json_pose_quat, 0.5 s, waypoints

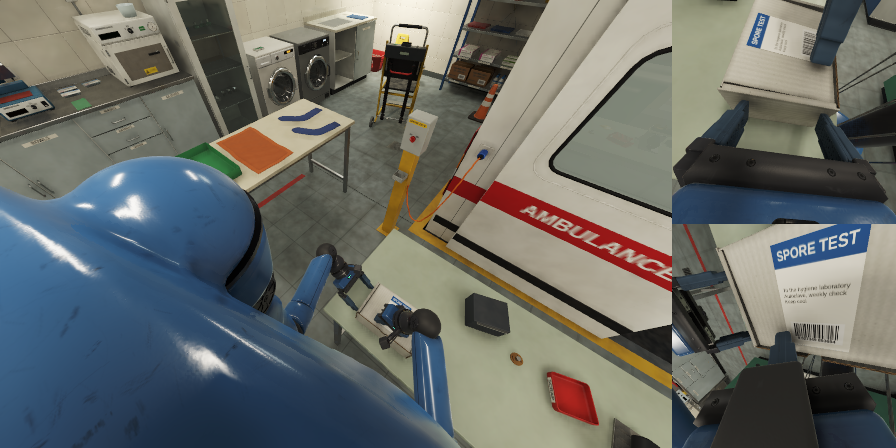R 341 68 103, -2 46 -89, 4 -88 -47, 0. L 376 162 72, 3 -76 -64, -100 -4 0, 94. Base. Camera 86 48 920, 46 39 -80, 65 -76 0
{"right": {"position": [0.341, 0.068, 0.103], "rotation": [0.239, -0.971, -0.022, 0.004], "gripper": 0.000}, "left": {"position": [0.376, 0.162, 0.072], "rotation": [0.292, 0.654, -0.628, 0.304], "gripper": 0.094}, "base": [0.000, 0.000, 0.000]}

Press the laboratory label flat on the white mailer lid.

{"right": {"position": [0.372, -0.009, 0.105], "rotation": [0.243, -0.970, -0.024, 0.006]}, "left": {"position": [0.376, 0.160, 0.072], "rotation": [0.292, 0.656, -0.626, 0.306]}}
